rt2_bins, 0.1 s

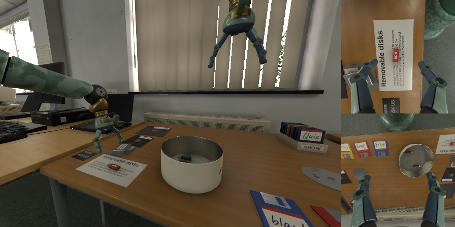R 412 -9 323, 0 0 -100, 0 100 0, 83, tips 0 -49 96, 0 49 97. L 392 340 88, -3 -29 -96, -100 10 0, 64, tips 0 38 97, 0 -37 97. Camera 125 33 252, 93 33 -16, 34 -94 0

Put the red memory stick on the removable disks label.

0 128 128 128 128 128 128 0 128 128 128 128 128 128 126 127 135 128 128 128 57 128 128 128 128 128 128
